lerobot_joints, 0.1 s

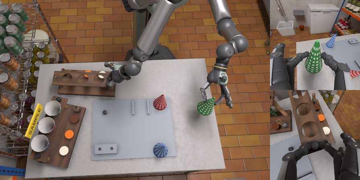R joints 138 -11 139 122 0 39 15, 327 -520 164, -41 -39 -82, -70 72 0, 18, tips 0 -19 144, 23 77 145, 0 16 146, -23 78 145. L joints 62 -5 -30 78 -63 -53 158, 710 -167 262, 61 -58 -54, -69 -73 1, 32, tips 0 26 145, 23 -87 141, 0 -24 147, -23 -86 140. Torso joints 711. Base. Camera 849 -660 1255, -34 19 -92, 49 87 1
{"right_j1.pos": 138.5, "right_j2.pos": -11.2, "right_j3.pos": 138.9, "right_j4.pos": 122.1, "right_j5.pos": -0.1, "right_j6.pos": 38.7, "right_j7.pos": 14.8, "right_grip.pos": 14, "right_thumb_x.pos": 0.0, "right_thumb_y.pos": -19.1, "right_thumb_z.pos": 144.4, "right_index_x.pos": 23.0, "right_index_y.pos": 77.2, "right_index_z.pos": 144.7, "right_middle_x.pos": 0.0, "right_middle_y.pos": 16.2, "right_middle_z.pos": 146.0, "right_ring_x.pos": -23.0, "right_ring_y.pos": 77.5, "right_ring_z.pos": 145.0, "left_j1.pos": 61.8, "left_j2.pos": -4.9, "left_j3.pos": -30.2, "left_j4.pos": 78.0, "left_j5.pos": -62.9, "left_j6.pos": -53.3, "left_j7.pos": 157.6, "left_grip.pos": 25, "left_thumb_x.pos": 0.0, "left_thumb_y.pos": 26.1, "left_thumb_z.pos": 145.2, "left_index_x.pos": 23.0, "left_index_y.pos": -86.8, "left_index_z.pos": 140.8, "left_middle_x.pos": 0.0, "left_middle_y.pos": -23.6, "left_middle_z.pos": 146.6, "left_ring_x.pos": -23.0, "left_ring_y.pos": -86.5, "left_ring_z.pos": 140.2, "t1.pos": 710.5, "forward.pos": 0.0, "left.pos": 0.0, "turn_left.pos": 0.0}

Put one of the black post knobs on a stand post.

{"right_j1.pos": 138.5, "right_j2.pos": -11.1, "right_j3.pos": 138.9, "right_j4.pos": 122.1, "right_j5.pos": -0.1, "right_j6.pos": 38.7, "right_j7.pos": 14.7, "right_grip.pos": 2, "right_thumb_x.pos": 0.0, "right_thumb_y.pos": -16.6, "right_thumb_z.pos": 143.4, "right_index_x.pos": 23.0, "right_index_y.pos": 78.1, "right_index_z.pos": 144.8, "right_middle_x.pos": 0.0, "right_middle_y.pos": 10.7, "right_middle_z.pos": 144.5, "right_ring_x.pos": -23.0, "right_ring_y.pos": 78.4, "right_ring_z.pos": 144.9, "left_j1.pos": 61.8, "left_j2.pos": -4.9, "left_j3.pos": -30.2, "left_j4.pos": 78.0, "left_j5.pos": -62.8, "left_j6.pos": -53.3, "left_j7.pos": 157.6, "left_grip.pos": 14, "left_thumb_x.pos": 0.0, "left_thumb_y.pos": 21.0, "left_thumb_z.pos": 143.7, "left_index_x.pos": 23.0, "left_index_y.pos": -86.8, "left_index_z.pos": 140.8, "left_middle_x.pos": 0.0, "left_middle_y.pos": -16.1, "left_middle_z.pos": 144.7, "left_ring_x.pos": -23.0, "left_ring_y.pos": -87.2, "left_ring_z.pos": 140.3, "t1.pos": 710.7, "forward.pos": 0.0, "left.pos": 0.0, "turn_left.pos": 0.0}
